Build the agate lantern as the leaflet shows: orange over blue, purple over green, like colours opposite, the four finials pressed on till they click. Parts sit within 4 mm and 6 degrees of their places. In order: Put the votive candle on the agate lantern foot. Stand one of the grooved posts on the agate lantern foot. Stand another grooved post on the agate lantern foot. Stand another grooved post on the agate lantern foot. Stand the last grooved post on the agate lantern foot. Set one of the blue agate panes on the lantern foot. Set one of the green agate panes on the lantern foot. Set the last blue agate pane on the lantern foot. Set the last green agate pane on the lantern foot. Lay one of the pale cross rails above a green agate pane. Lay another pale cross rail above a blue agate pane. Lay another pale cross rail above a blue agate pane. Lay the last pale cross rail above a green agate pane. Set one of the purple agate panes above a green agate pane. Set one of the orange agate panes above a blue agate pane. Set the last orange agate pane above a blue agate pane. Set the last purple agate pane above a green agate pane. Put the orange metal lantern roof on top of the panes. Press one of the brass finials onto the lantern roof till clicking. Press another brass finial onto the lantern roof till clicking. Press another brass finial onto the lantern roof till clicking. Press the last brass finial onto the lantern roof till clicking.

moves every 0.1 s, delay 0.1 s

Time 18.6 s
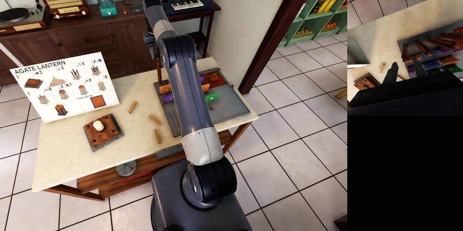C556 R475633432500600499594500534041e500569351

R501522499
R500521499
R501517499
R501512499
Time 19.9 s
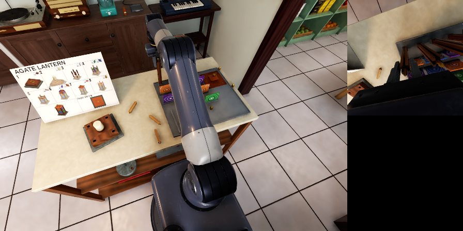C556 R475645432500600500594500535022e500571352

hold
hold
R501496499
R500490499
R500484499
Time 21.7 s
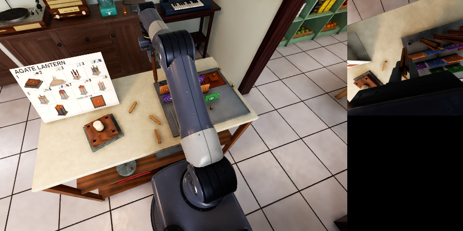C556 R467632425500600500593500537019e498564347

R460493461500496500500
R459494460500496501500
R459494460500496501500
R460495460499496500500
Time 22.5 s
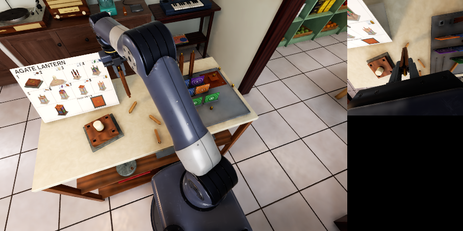C556 R432628391501600500588499548019e484550327

R460497460500496500500
R460500460499495500500
R462504462499496501500
R467508468500497501500
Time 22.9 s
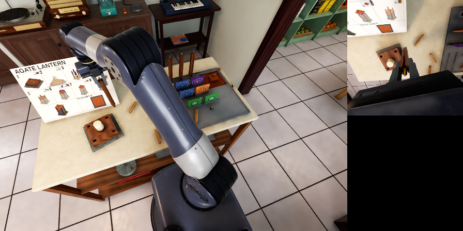C556 R415628374501600500584500554019e477549320

R474511474500497500500
R486512485
R496511494
hold
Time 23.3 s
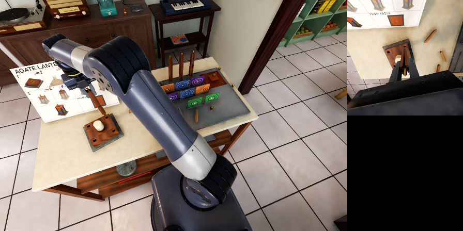C556 R405633365501600500583499556019e470552316

R501501499
hold
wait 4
R501505501
R501510501500499501500
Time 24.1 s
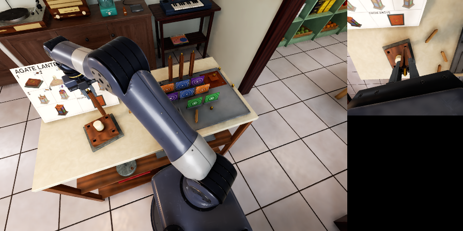C556 R405634365501600500583500556019e470552316

R501510501
R501508500
R501511499
R501514499
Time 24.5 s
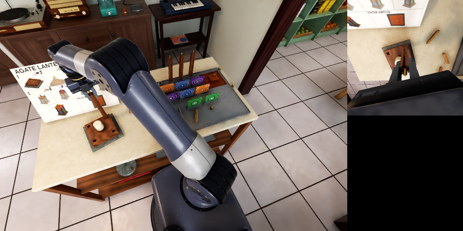C556 R405639365500600500582500557019e469554317

R501513500
R501508500
R501504500
hold
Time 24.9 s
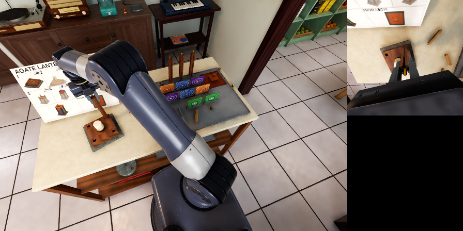C556 R405644365500600499582500557019e468555318

hold
R501500499500500500514
hold
hold
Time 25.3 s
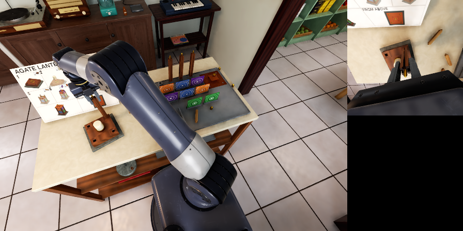C556 R405645365501600499582500557028e468555318

hold
R501493500
R501483500
R501472500
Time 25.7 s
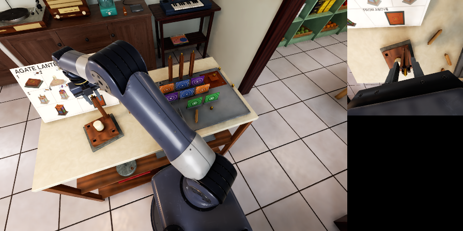C556 R405643365500600499582500557033e468555318

R502465499
R507464503501500500500
R516470511501501500500
R526478520501502501500
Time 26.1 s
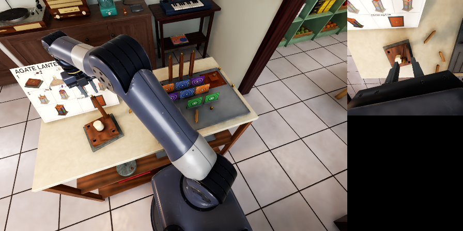C556 R406629366500600500582500557033e471551316

R536486529502503501500
R543491534502504501508
R544494535502504501500
R544496534502504501500
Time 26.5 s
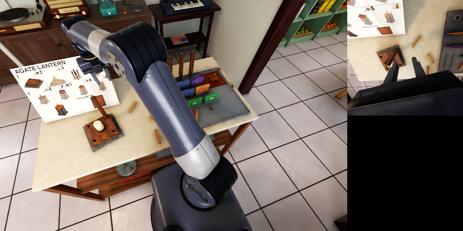C556 R422624380498600503585500552041e480546319

R544498534502504501500
R545499535503504501500
R545500536503504501500
R544501535503503501500
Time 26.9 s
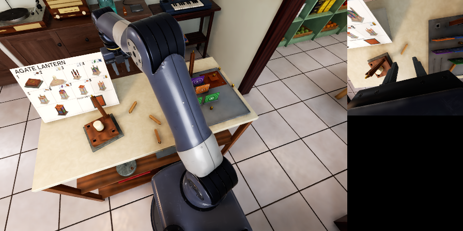C556 R440623395497600506588500547041e489544323

R544501535502503501500
R544501535502504501500
R545501536503504501500
R544501535503504501500
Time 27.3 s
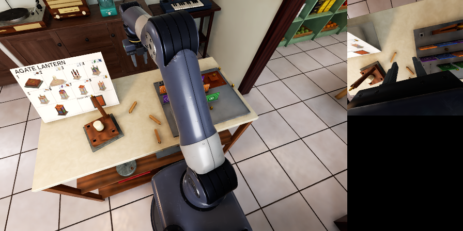C556 R458624410495599509590500543041e496546330

R544501535503504501500
R544502534503504501500
R544503534503504500500
R541503532502504500500
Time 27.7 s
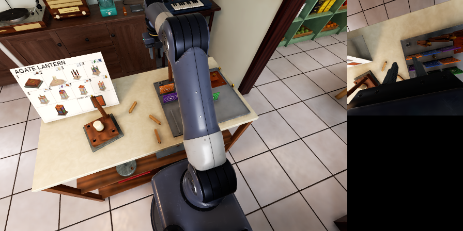C556 R477625426494599513593500537041e504550337

R533504526502503501500
R525504519
R516504512502501500500
R508504506
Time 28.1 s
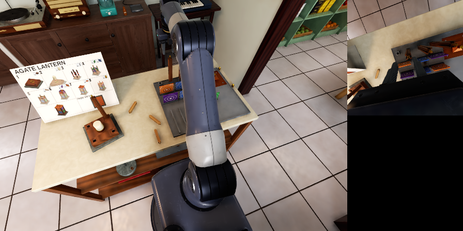C556 R490627437494599515594500534041e510556345

R504502501
hold
hold
hold
hold
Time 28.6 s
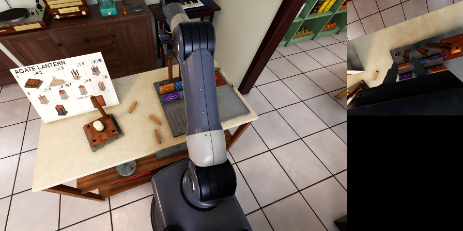C556 R491628438494598516594500534041e511557346

R500499499
R499499499
hold
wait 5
R501507499
